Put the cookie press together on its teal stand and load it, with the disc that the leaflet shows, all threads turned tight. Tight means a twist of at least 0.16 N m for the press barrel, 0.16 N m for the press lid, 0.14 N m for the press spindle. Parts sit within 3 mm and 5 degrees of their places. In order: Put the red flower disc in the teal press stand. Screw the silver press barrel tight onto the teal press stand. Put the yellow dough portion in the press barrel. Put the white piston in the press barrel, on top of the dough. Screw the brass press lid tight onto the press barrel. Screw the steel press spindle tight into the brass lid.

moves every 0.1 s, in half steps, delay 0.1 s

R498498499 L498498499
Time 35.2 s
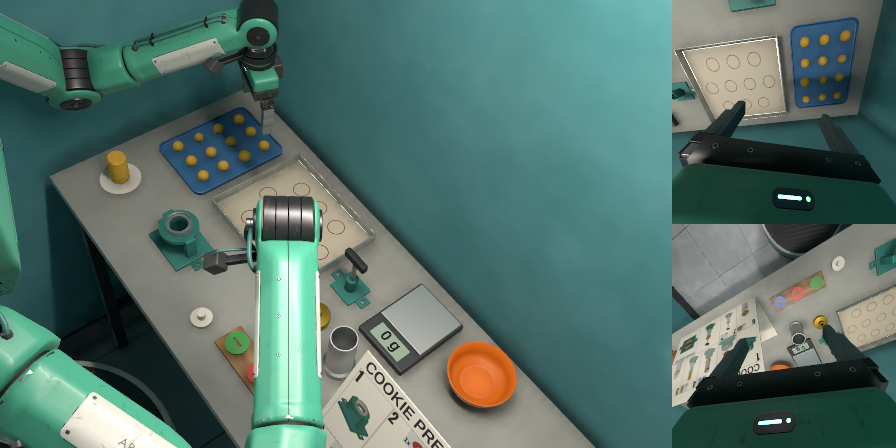C554 R501742383499600500464500593110e499696289 L485768511500600500464500593110e399749505

R498492499 L498492499
R497480500e500482503 L498478499e504480501
R497462500e500464503 L497462500e503462500
R496450499e500454503 L497450500e504452501
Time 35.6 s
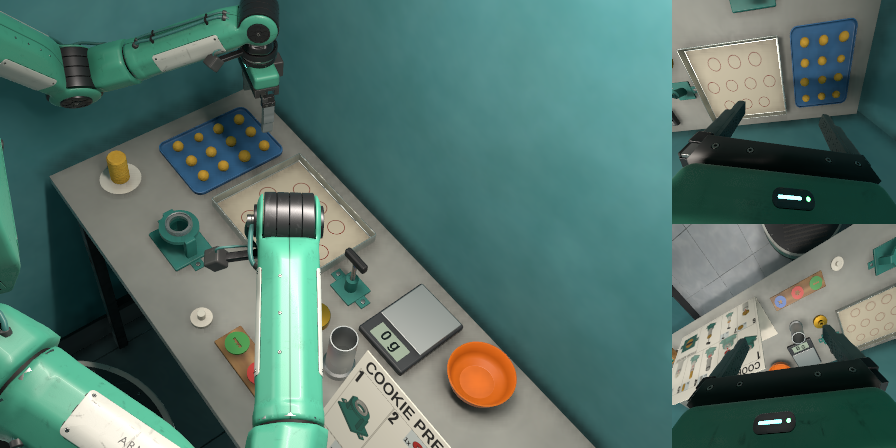C554 R501739383499600500464500593110e499694290 L486765511500600500464500593110e399747505

R496448499e502454501 L496448499e506454502
R498450499e503456502 L498448499e506454502
R498460499e500460503 L498460499e503458500
R498478499e499472502 L498478499e500466497
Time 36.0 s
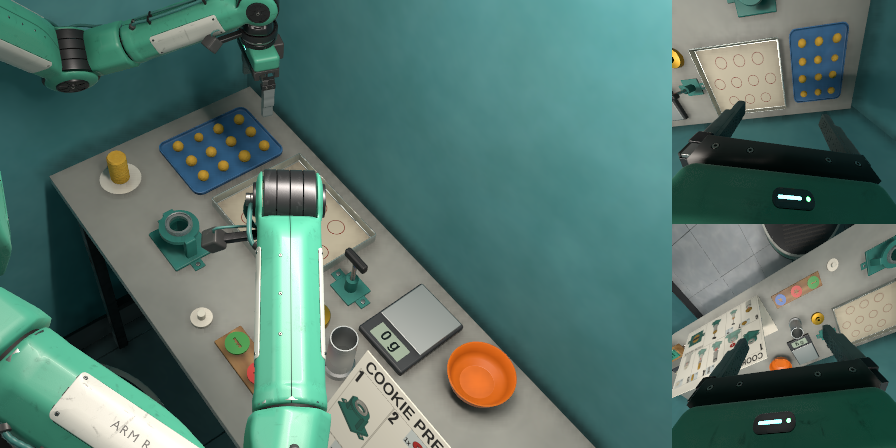C554 R501728383499600500464500593110e500684290 L485754511500600500464500593110e400738505

R497492500
hold
hold
hold
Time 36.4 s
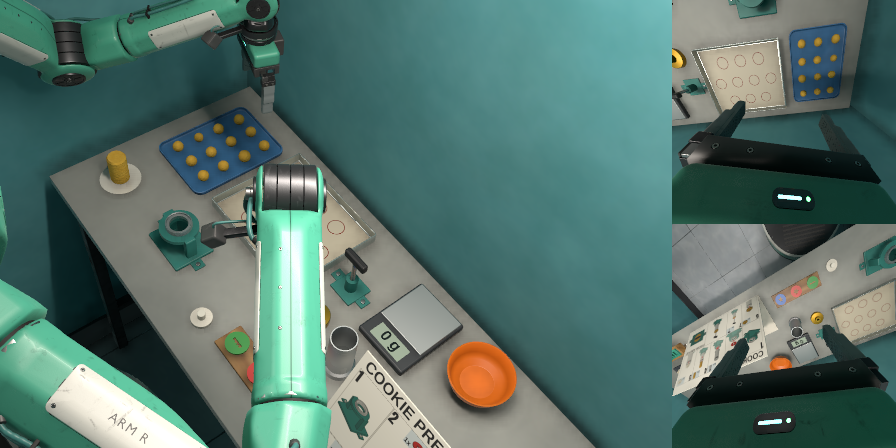C554 R500727383499600500464500593110e499681290 L485753511500600500464500593110e399734505

hold
B500497501
B502489503
B504478505
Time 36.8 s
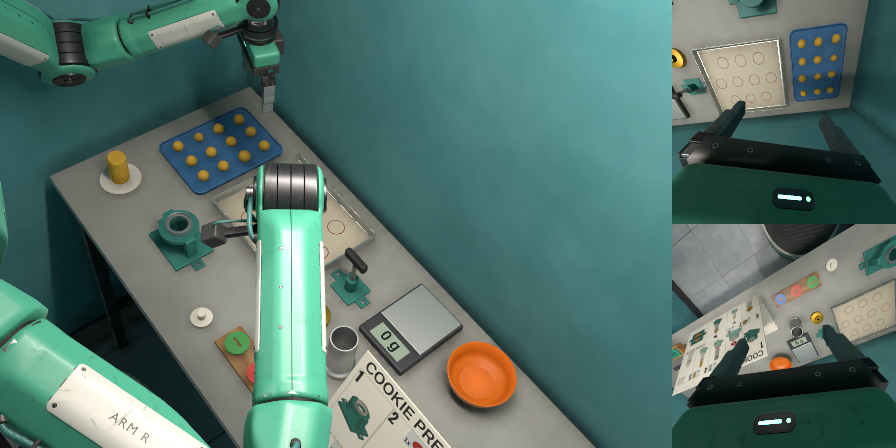C554 R501727383499600500464500593110e499681289 L485753511500600500464500593110e399734504

B505466508
B506456511
B508447513
B509441514
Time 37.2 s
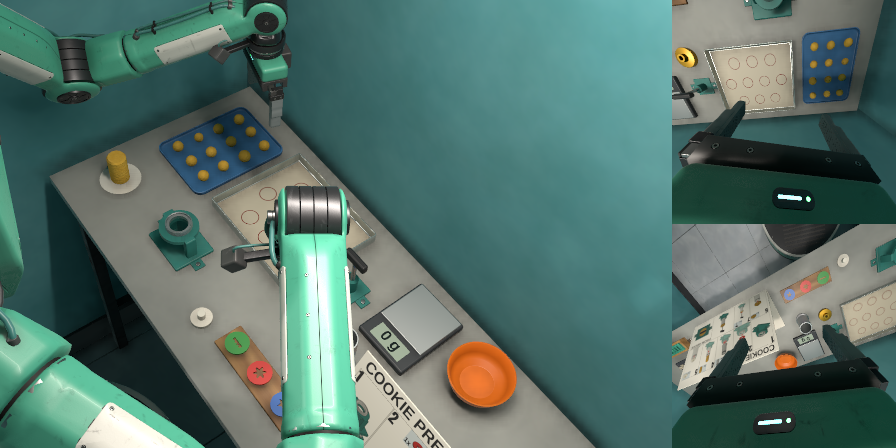C554 R509727372499600500462500592110e508681280 L490753500500600500462500592110e403734493

B510436515
B511433517
B511433517
B510435516
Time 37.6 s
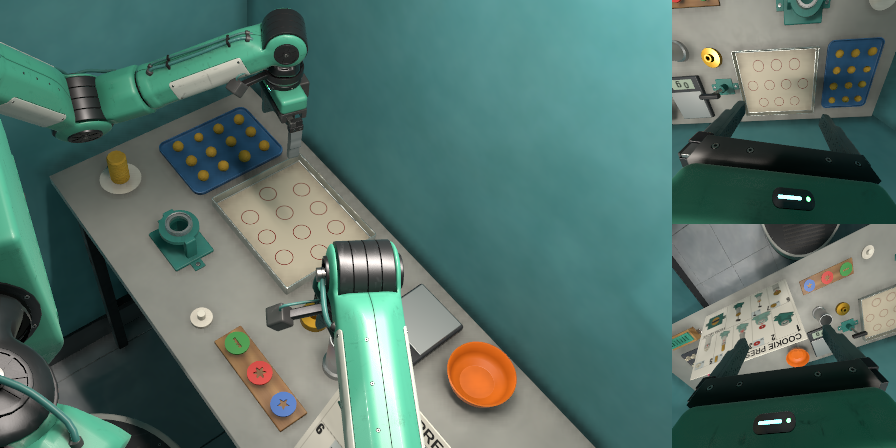C554 R521727357499600500458500591110e526681264 L497753484500600500458500591110e412734471

B510436515
B510441514
B508449513
B506458511
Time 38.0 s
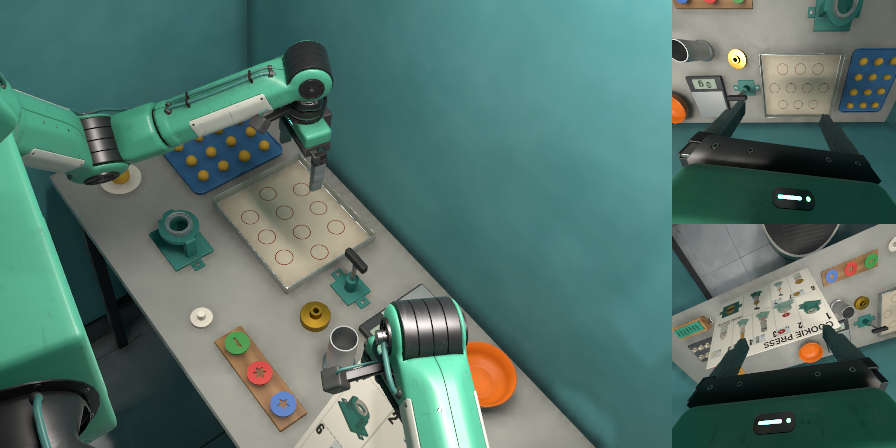C554 R537727339499600500454500589110e546681247 L507753465500600500454500589110e422734450

B505467508
B504478505
B502488503
hold
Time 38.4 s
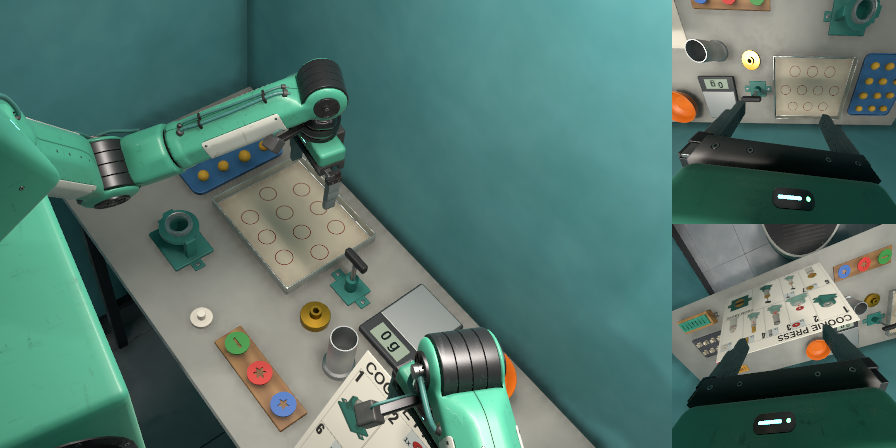C554 R546727330499600500452500588110e557681239 L513753455500600500452499588110e427734438

hold
L496498502
hold
hold
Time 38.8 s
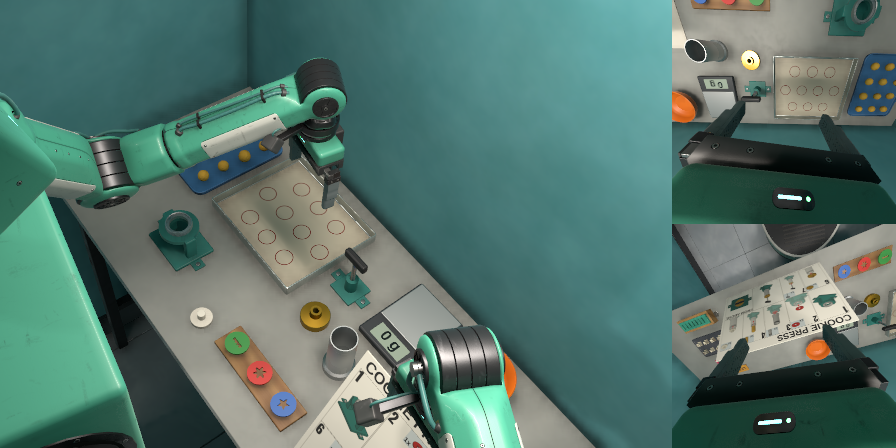C554 R545727331499600500452500587110e557681238 L512753456500600500452500587110e428734437

hold
hold
hold
L493510487500492500500e493500502
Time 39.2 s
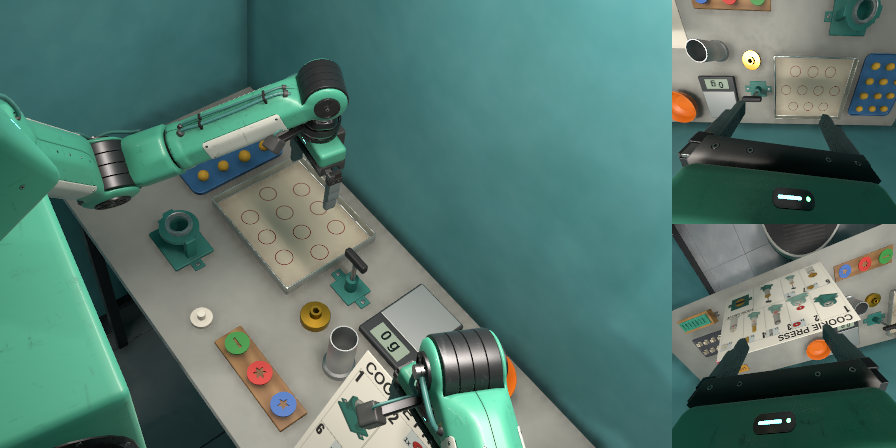C554 R546727330499600500452500588110e557681238 L513753456500600500452500588110e428734437

L488524472500482500485e480504503
L481544448500466500500e466508501
L475558431500456500475e455510498
L473568421499450499500e453512494
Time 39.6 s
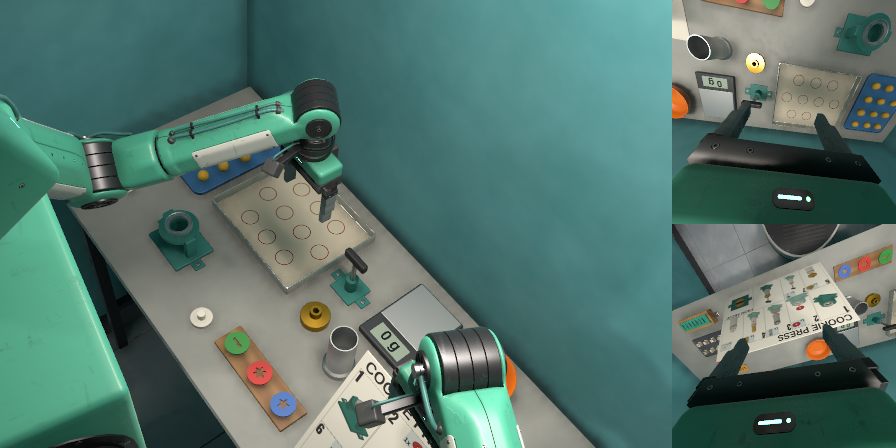C554 R546727331499600500452500588110e557681238 L510760448500600500437499577085e423735437

L473568421499448499483e463524470
L471570420500446500500
L471570417500448500500
L473568419500448500500
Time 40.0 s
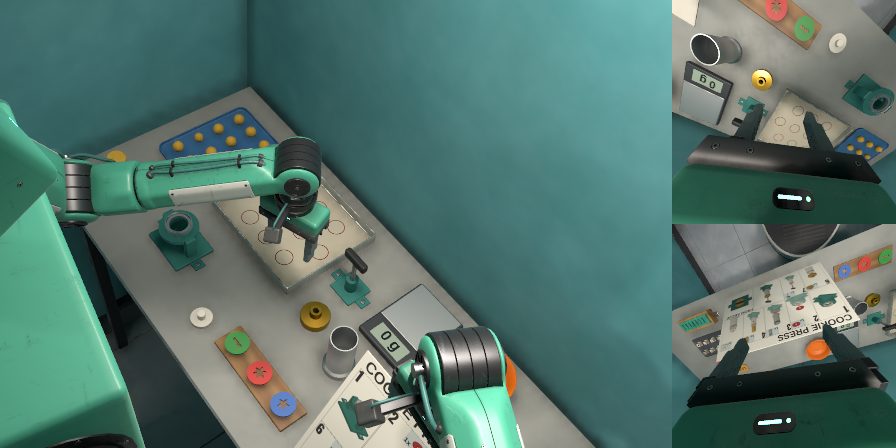C554 R545727331499600500452500588110e557681238 L505775432500600500413500549060e414740431

L471570420500448500500
L473568421500448500500
L473570421500448500500
L473570421500448500500
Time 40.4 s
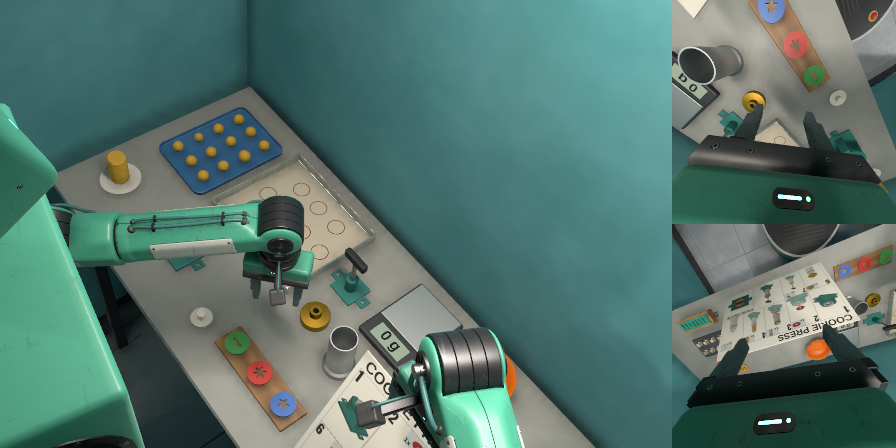C554 R546727330499600500452500588110e557681238 L500788417500600500401500517060e408748413

L472568423500448500500
L474562428500452500500
L477554437500460500500e479508433
L482538455500472500500
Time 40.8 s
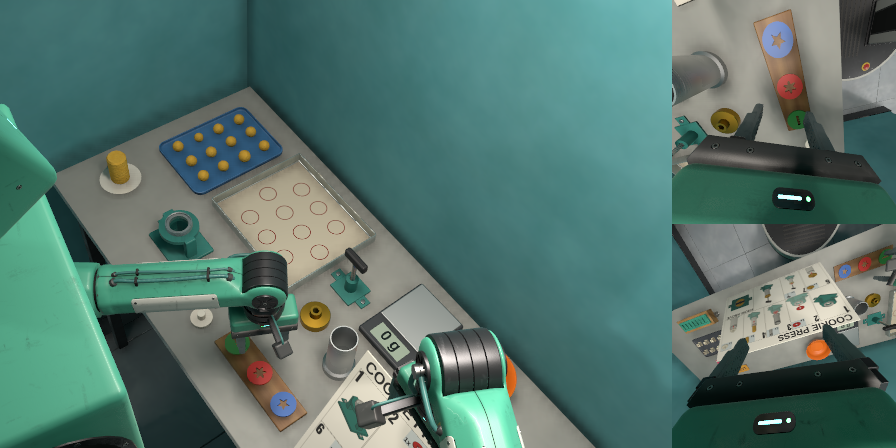C554 R546727330499600500452500588110e557681238 L494804399499600500403499476060e401752394

L490524473500482500500
L494510489500490497500
hold
L497498500500500500500
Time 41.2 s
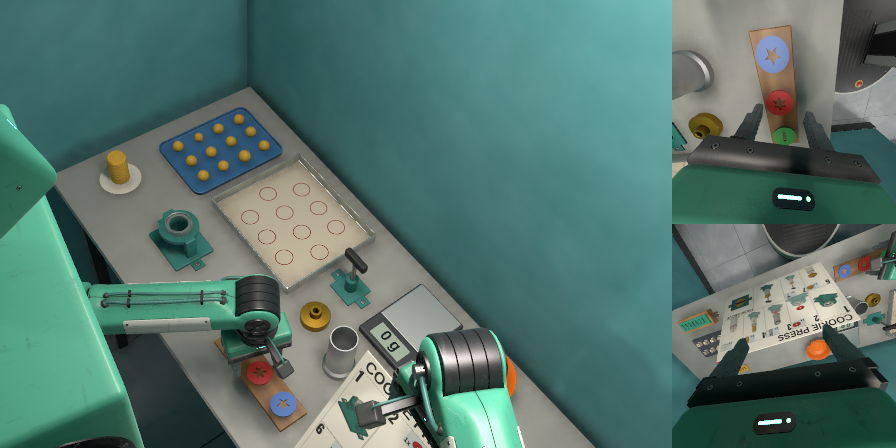C554 R546727330499600500452500588110e557681238 L492809394500600500407500464060e399753386

hold
hold
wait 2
L496498502
hold
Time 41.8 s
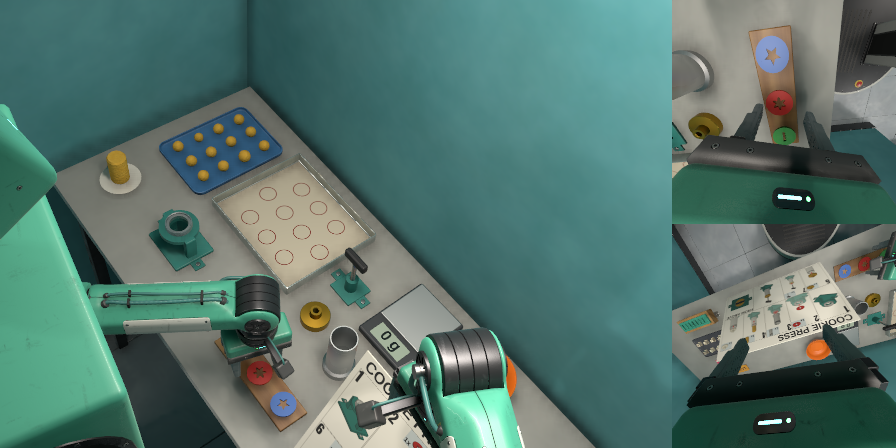C554 R546727330499600500452500588110e557681238 L492809394500600500406500465060e399753386

hold
hold
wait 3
L501508501
L504520501
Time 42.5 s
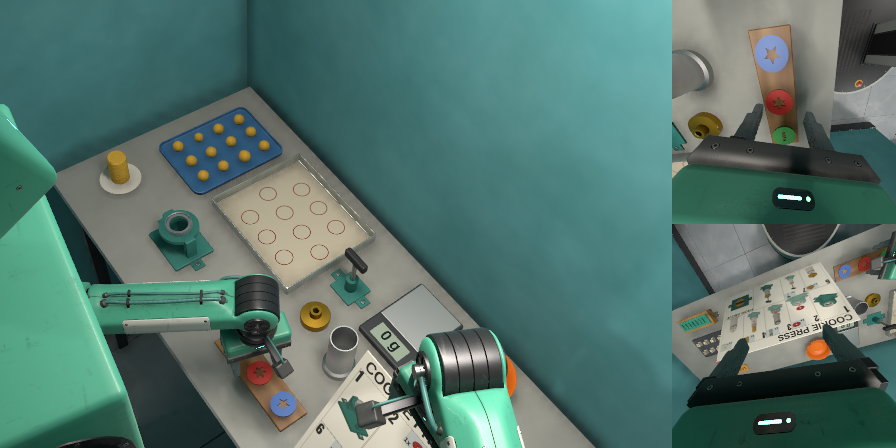C554 R546727330499600500452500588110e557681238 L492809394500600500406500465060e399753386

L506530503
L507532504
L506526503
L501518501
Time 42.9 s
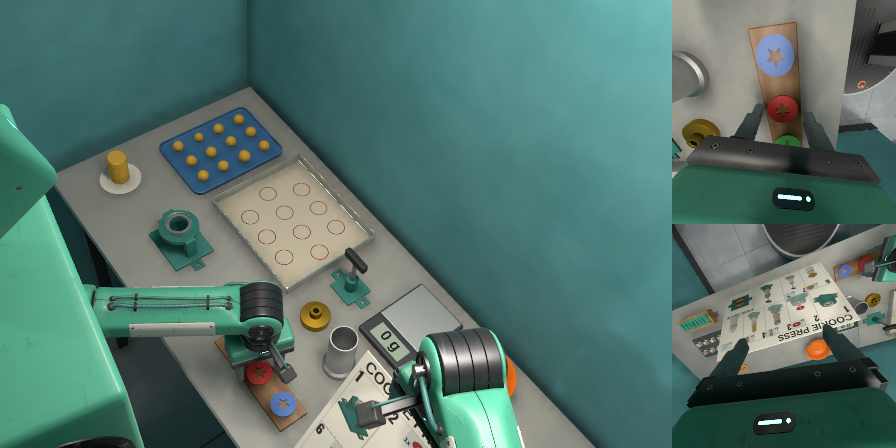C554 R546727330499600500452500588110e557681238 L494815394500600500406500465060e401753386

L497510500
hold
hold
hold
L499498501500500500460
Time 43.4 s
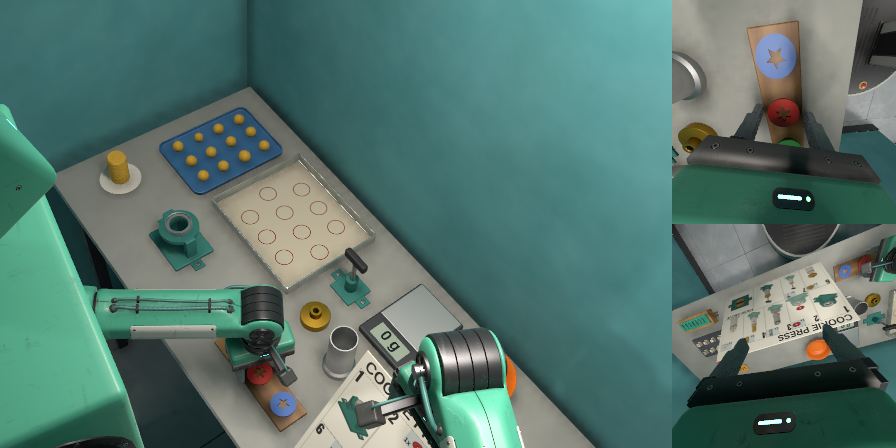C554 R546727330499600500452500588110e557681238 L494817394500600500406500465060e401753386

L499498501500500500460
L497498500500500500460
L497498500500500500490
L497490500500500500490
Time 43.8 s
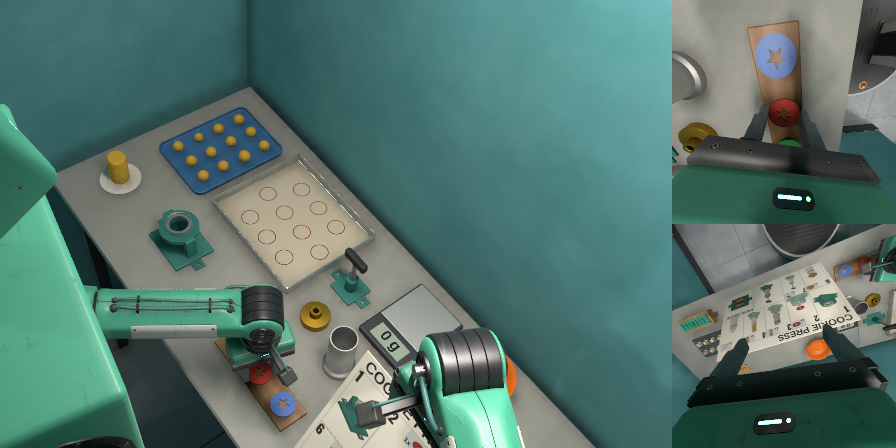C554 R546727330499600500452500588110e557681238 L494817394500600500406500465044e401753386

L497474503500500500490
L489456514e490498516
L477442536
L463442556
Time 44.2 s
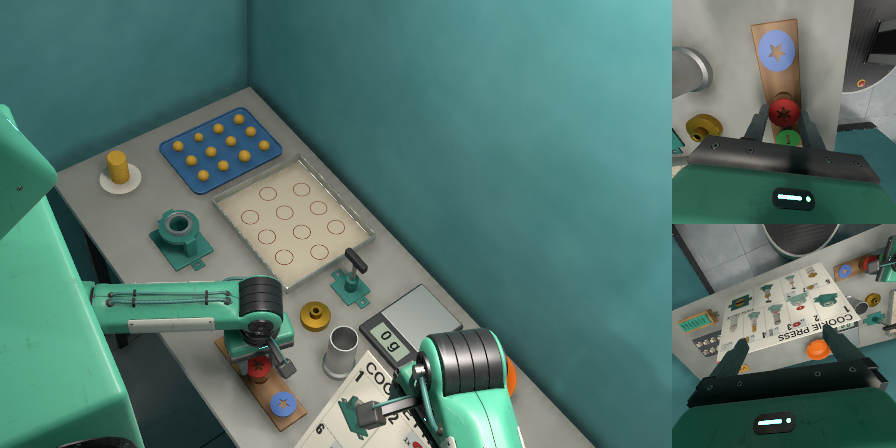C554 R546727330499600500452500588110e557681238 L493811396500600500406500465044e400753387

L451450575
L442462583
L442470586e454486550
L442476586e453484552
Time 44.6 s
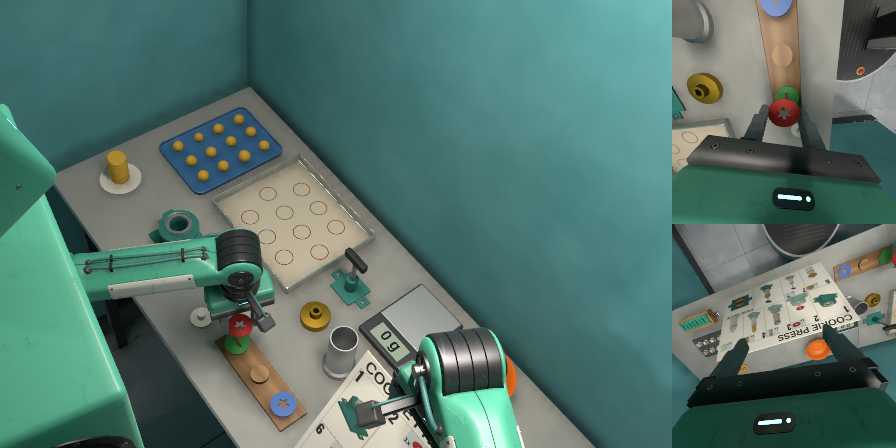C554 R545727330499600500452500588110e557681238 L483801412500600500406500465044e392751394

L442480589
L441484590
L440486589
L441488588
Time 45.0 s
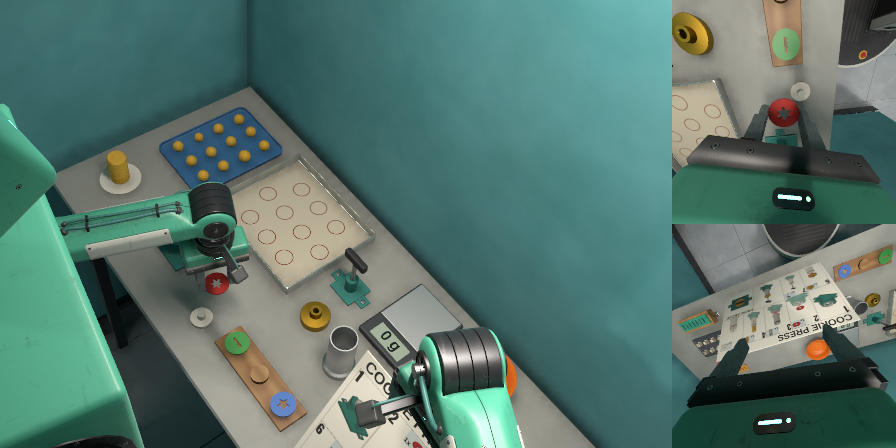C554 R546727331499600500452500588110e557681238 L471797431500600500406500465044e382747404

L441490590e460472545
L442492589e461472543
L441494590e464472540
L444496582e470474535
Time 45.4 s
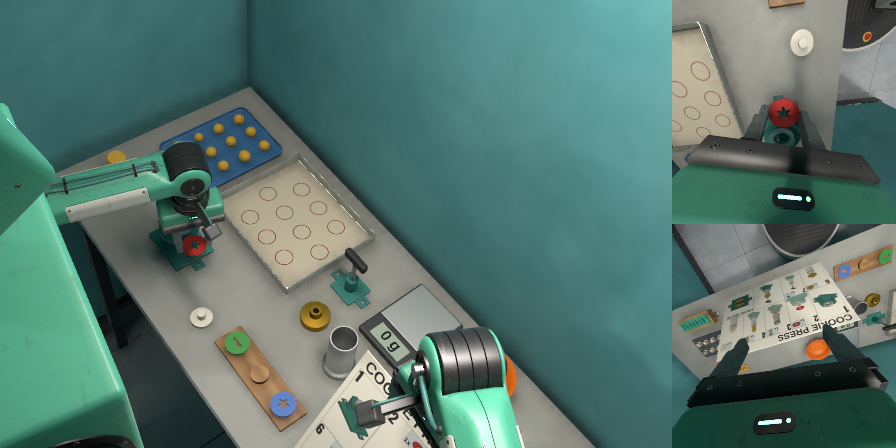C554 R545727331499600500452500588110e557681238 L459795450500600500406500465044e373742413

L449494576
L460496559
L473498540
L485498519
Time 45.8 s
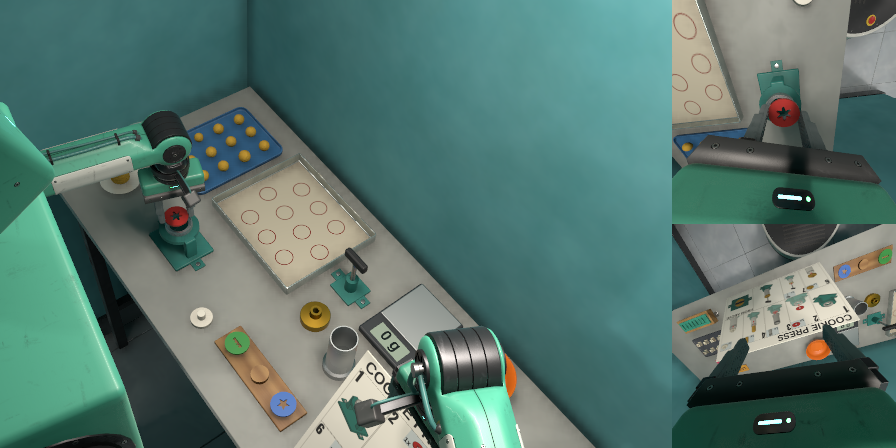C554 R545727331499600500452500588110e557681238 L449795465500600500406500465044e367737420

L493496507
L497498500
hold
hold
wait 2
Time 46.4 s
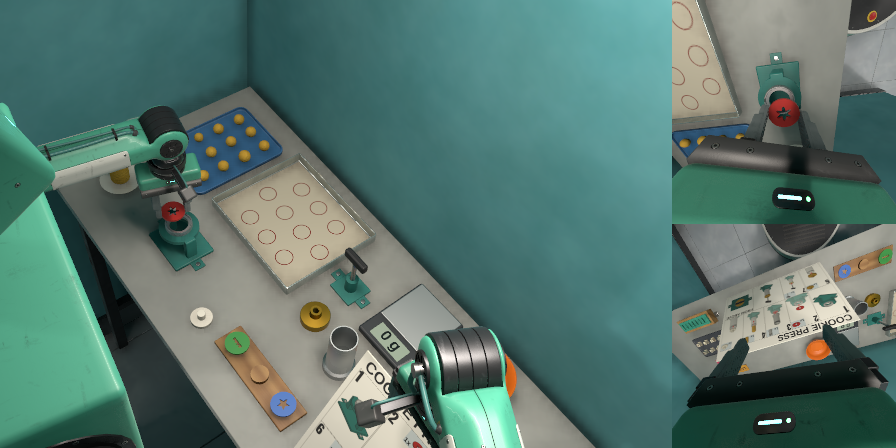C554 R545727331499600500452500588110e557681238 L448795466500600500406500465044e366736420

L500498494
hold
hold
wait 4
L503510500
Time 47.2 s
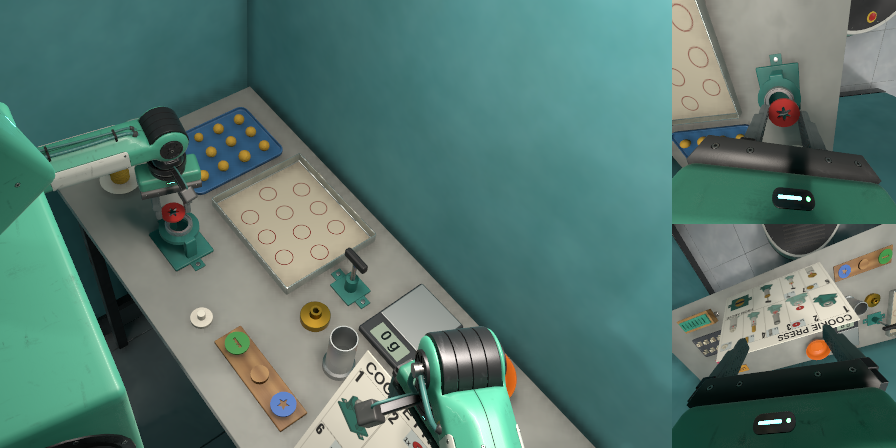C554 R545727331499600500452500588110e557681238 L448795466500600500406500465044e366736420

L506522503
L509530503
L506530503501500499500
L503524500
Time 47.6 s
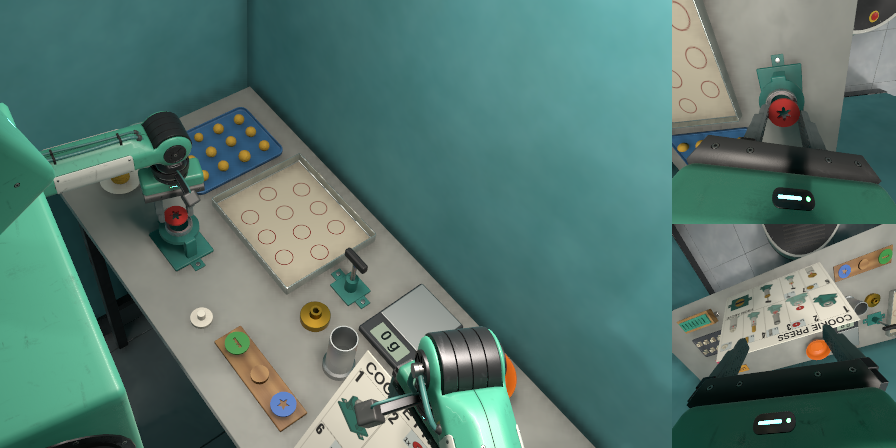C554 R545727331499600500452500588110e557681238 L449799466500600500406499465044e368737420

L501514499
L500510497
L499510499
hold
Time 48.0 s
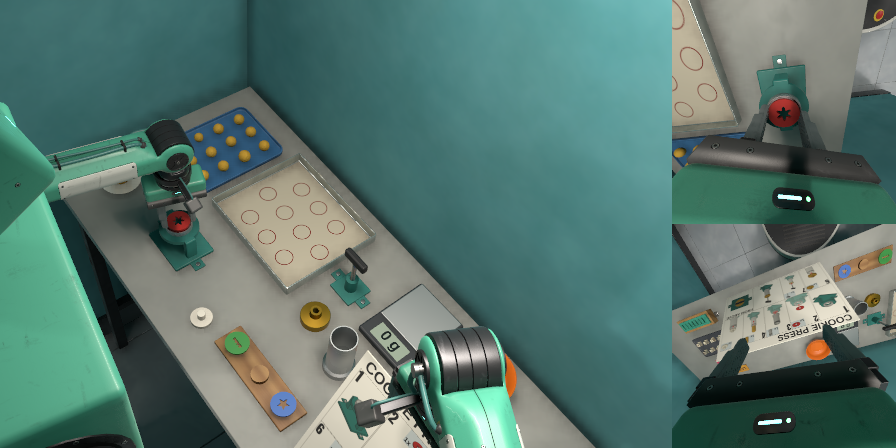C554 R545727331499600500452500588110e557681238 L450803467500600500406500465044e370738419

hold
hold
L499500499500500500510
L499500499500500500509
hold
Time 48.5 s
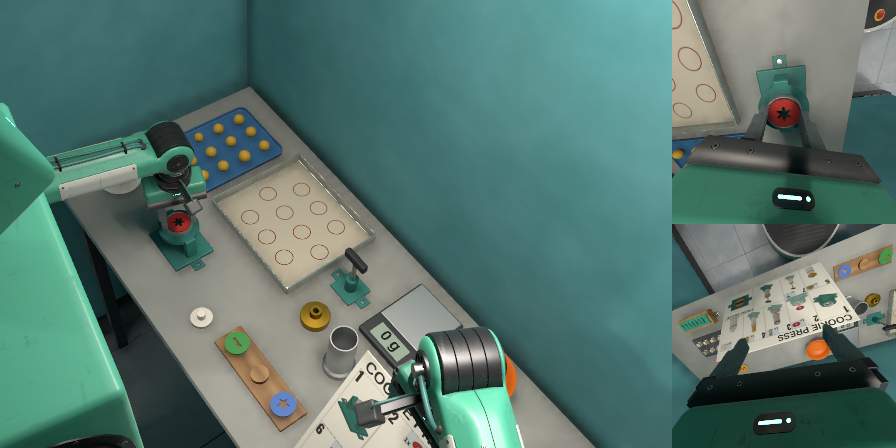C554 R545727331499600500452500588110e557681238 L450804467500600500406500465044e370738419

hold
hold
hold
L500482500
L506464494500498500503
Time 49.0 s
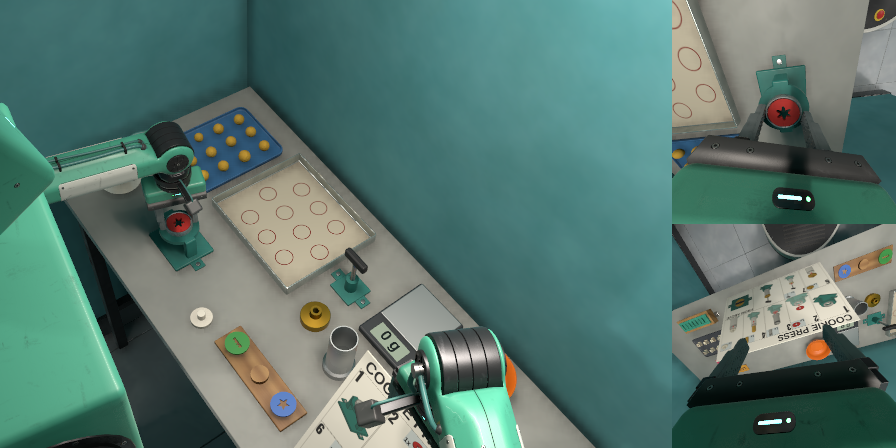C554 R545727331499600500452500588110e557681238 L450803467500600500406500465053e370738419

L525448477500492500503
L549444455500486500504
L574450438500480500500
L589462425500478500504e573534479
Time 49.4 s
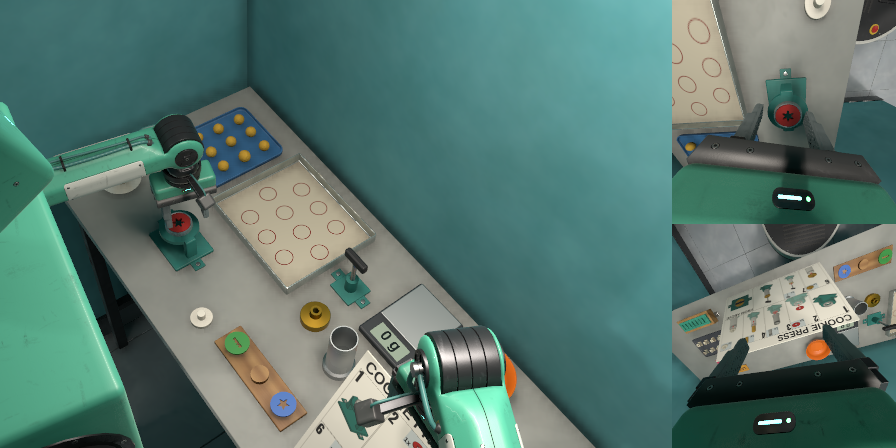C554 R545727331499600500452500588110e557681238 L457793461500600500409500458060e372740418

L597474419500478500500
L599480417500480500504
L599486414499478499500
L597490416499478499500
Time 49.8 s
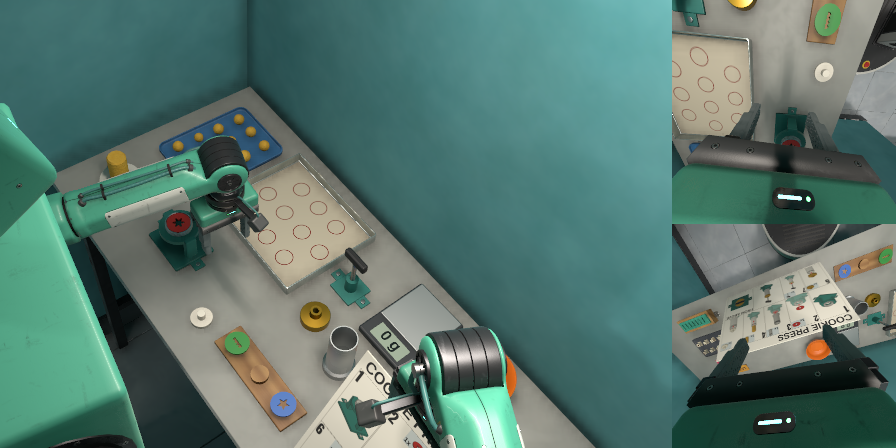C554 R546727331499600500452500588110e557681238 L478788444500600500417500444068e389747412

L597492416500478500500e595518456
L599494414500480500500e597512457
L599498417500480500500e597508451
L599500417500478500500e595502447
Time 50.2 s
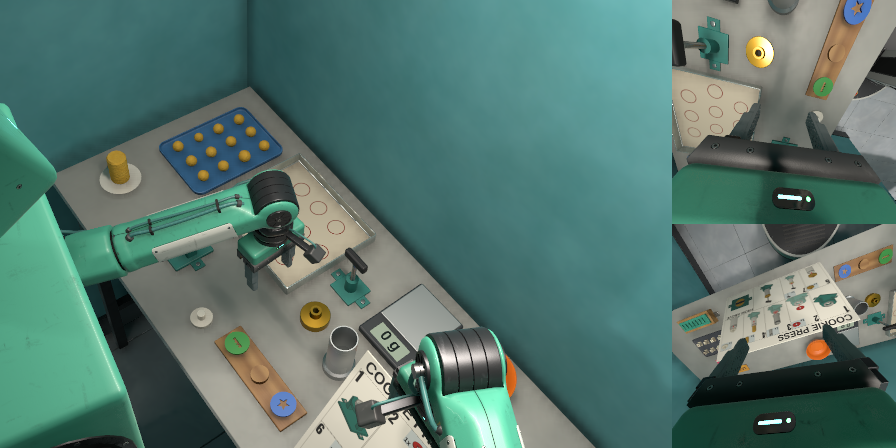C554 R546727330499600500452500588110e557681238 L499787426500600500427500432068e408751402

L596500417500478500500e592496447
L594500419499480499500e589490447
L582500429500482497500e578488453
L567502442501484499500e563486463
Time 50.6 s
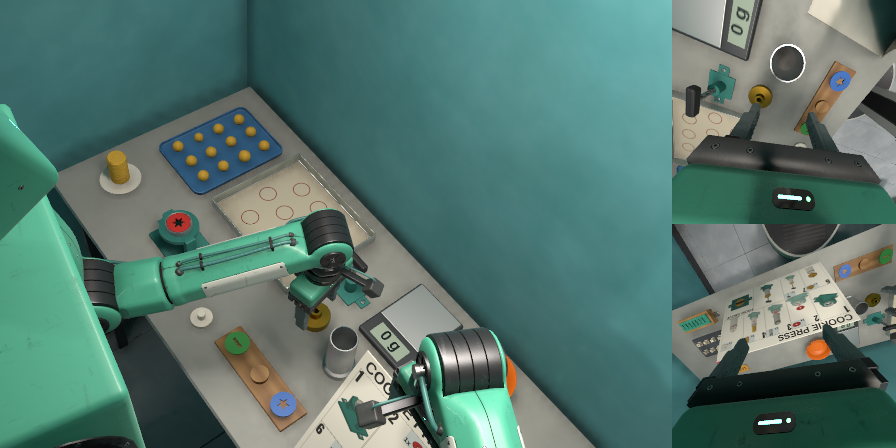C554 R546727330499600500452500588110e557681238 L517787411499600500437499422068e428751390

L544502459500490500500
L528500477499494499500
L510500490
hold
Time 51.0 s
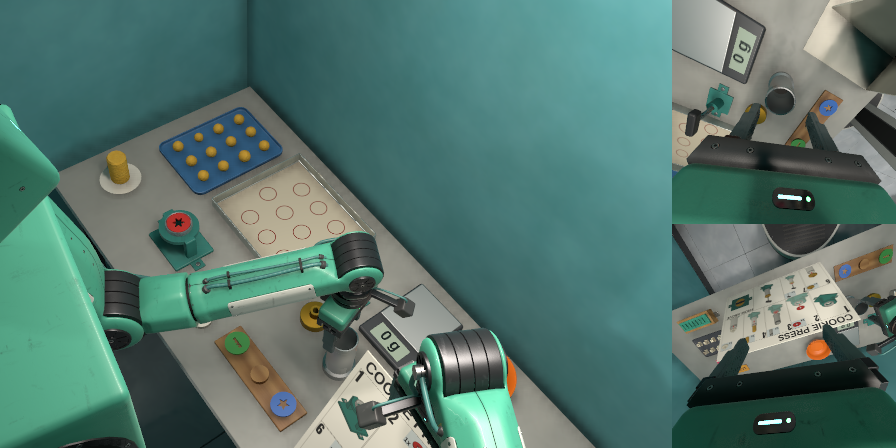C554 R546727330499600500452500588110e557681238 L529788401500600500444500417068e438748384

L497498500
hold
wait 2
L497498503
L496498504
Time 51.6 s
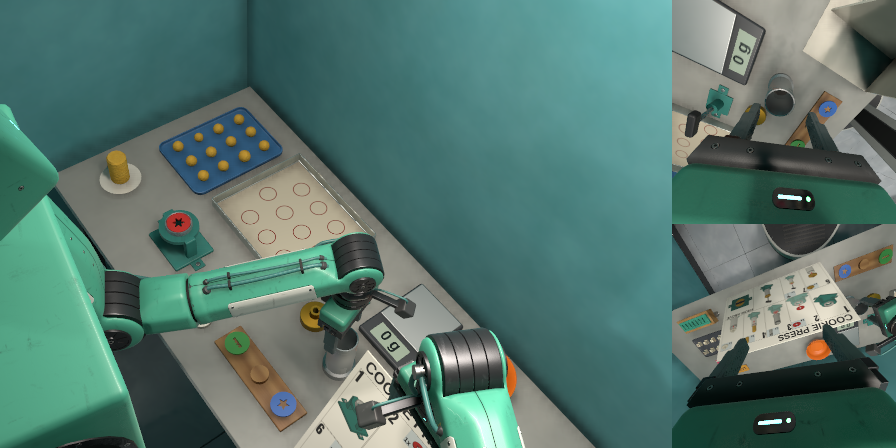C554 R546727330499600500452500588110e557681238 L529788401500600500444500417068e438748384

hold
hold
hold
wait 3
L503512503
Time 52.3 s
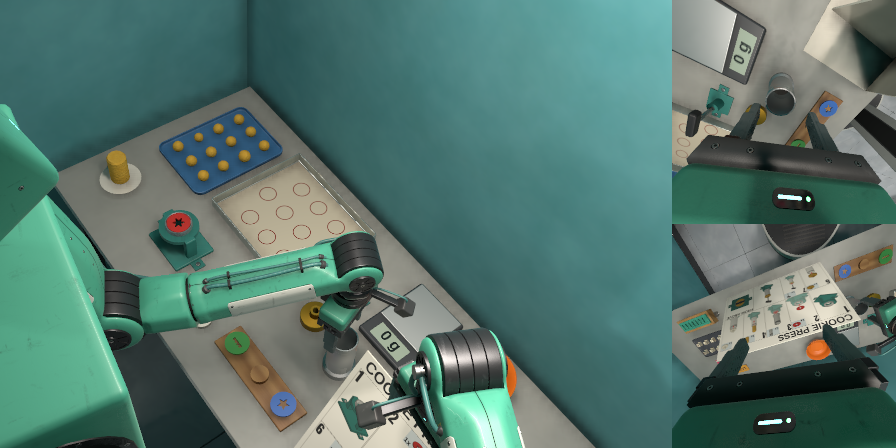C554 R546727330499600500452500588110e557681238 L529788401500600500444500417068e438748384

L506528506
L504540504
L503546503
L500550500
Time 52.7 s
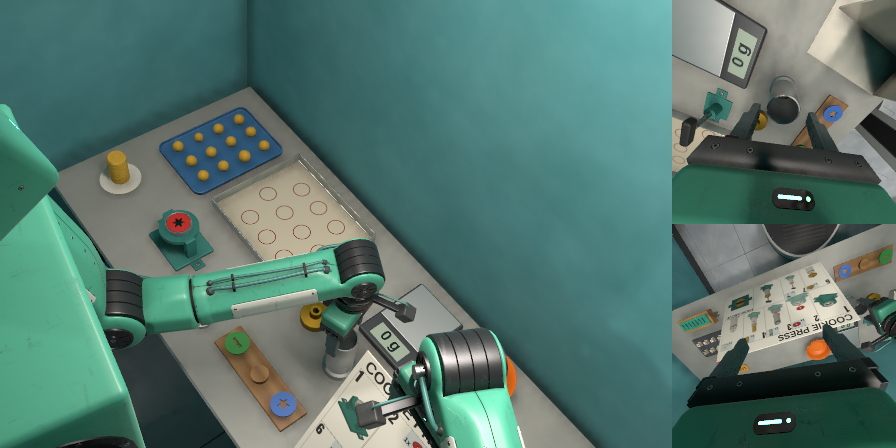C554 R546727330499600500452500588110e557681238 L530794402500600500444500417068e439748384

L499548501
L497538500
L497526500
L497512500
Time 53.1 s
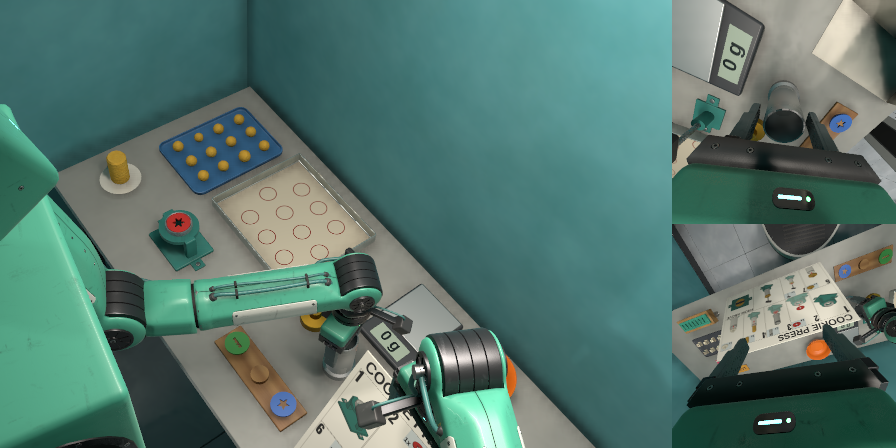C554 R546727330499600500452500588110e557681238 L531804402500600500444500417068e439748384

hold
hold
L497498500501500499460
L497498500500500500460
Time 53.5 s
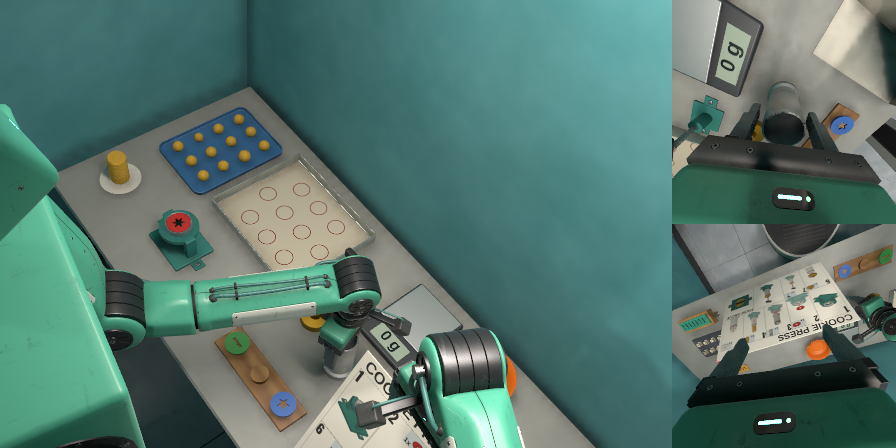C554 R546727330499600500452500588110e557681238 L531805402500600500444500417067e438748384

L499498501500500500460
L499498501500500500490
L499496501500500500490
L496480502500498500490e502498507
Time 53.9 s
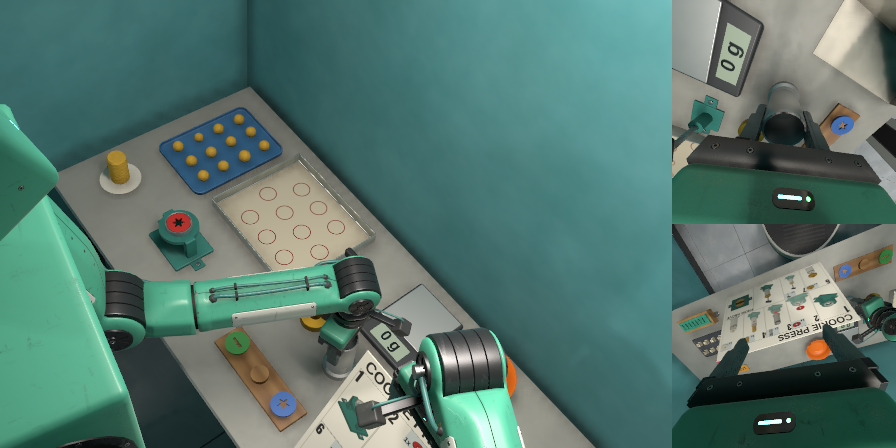C554 R546727330499600500452500588110e557681238 L531805402500600500444500417052e438748384

L492462506500492500500e497500506
L469442523500480500500
L444432544500466500500
L421434562500458500500
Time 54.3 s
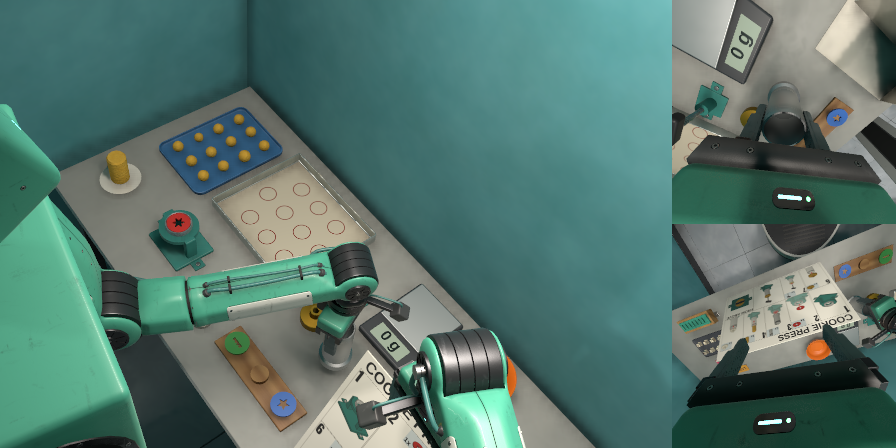C554 R546727330499600500452500588110e557681238 L527796405500600500453500412052e437749384

L407446574501454501500e448512503
L398456580501454501500e446512507
L397462581500454500500e449510504
L396468583500452500500e453508502
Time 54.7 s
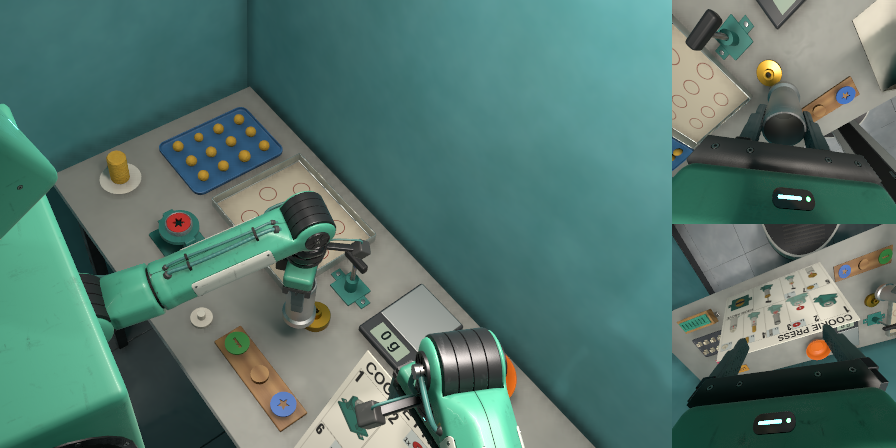C554 R545727330499600500452500588110e557681238 L510786418501600500480500402052e425752384

L396472583501452501500e459504502
L396476583501452501500e478502485
L396478583500454500500e505500466
L396482583499454501500e515498473
